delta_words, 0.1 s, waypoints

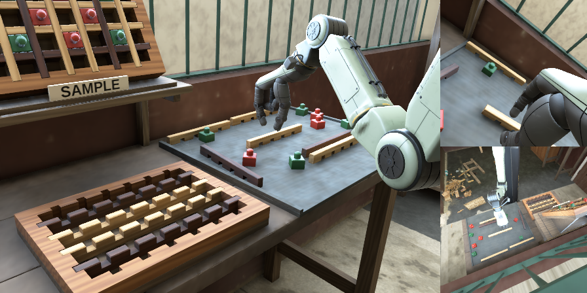R 138 310 950, -1 100 -1, -63 0 77, 15, tips 19 32 148, 20 80 150, 8 52 89, -13 49 79. Base. Camera 393, 1 37 93, 100 -3 0

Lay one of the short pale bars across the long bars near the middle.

R right 25 down 15 away 55 cw 1 open 1t500499500i500500500m500500500r500500500 B500500500
